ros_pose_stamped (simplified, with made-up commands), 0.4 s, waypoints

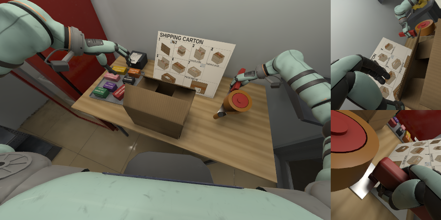R 531 -330 118, 2 -1 -100, 26 96 0, 0, tips 24 54 87, 24 53 103, 5 29 72. L 400 188 321, 15 -21 -97, -55 79 -26, 44, tips 13 -11 105, 17 -68 105, 3 -67 105. Base. Camera 92 6 572, 51 5 -86, 9 -100 -1
right_pose: {position: {x: 0.5309, y: -0.3302, z: 0.1180}, orientation: {x: 0.133, y: 0.991, z: -0.002, w: 0.010}}
right_gripper: {position: 0.0000}
right_thumb: {thumb_x: 0.0242, thumb_y: 0.0542, thumb_z: 0.0875}
right_index: {index_x: 0.0238, index_y: 0.0533, index_z: 0.1032}
right_middle: {middle_x: 0.0047, middle_y: 0.0290, middle_z: 0.0719}
left_pose: {position: {x: 0.3995, y: 0.1884, z: 0.3208}, orientation: {x: -0.298, y: 0.946, z: -0.124, w: 0.038}}
left_gripper: {position: 0.0438}
left_thumb: {thumb_x: 0.0128, thumb_y: -0.0110, thumb_z: 0.1045}
left_index: {index_x: 0.0174, index_y: -0.0676, index_z: 0.1054}
left_middle: {middle_x: 0.0034, middle_y: -0.0672, middle_z: 0.1051}
base: {forward: 0.0000, left: 0.0000, turn_left: 0.000}

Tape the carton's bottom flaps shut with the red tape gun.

right_pose: {position: {x: 0.5035, y: -0.2851, z: 0.2143}, orientation: {x: 0.179, y: 0.984, z: 0.026, w: 0.008}}
right_thumb: {thumb_x: 0.0314, thumb_y: 0.0684, thumb_z: 0.0724}
right_index: {index_x: 0.0172, index_y: 0.0353, index_z: 0.0953}
right_middle: {middle_x: 0.0029, middle_y: 0.0270, middle_z: 0.0602}
left_pose: {position: {x: 0.3996, y: 0.1887, z: 0.3207}, orientation: {x: -0.298, y: 0.946, z: -0.124, w: 0.038}}
left_gripper: {position: 0.0440}
left_thumb: {thumb_x: 0.0127, thumb_y: -0.0107, thumb_z: 0.1043}
base: {forward: 0.0001, left: 0.0000, turn_left: 0.000}
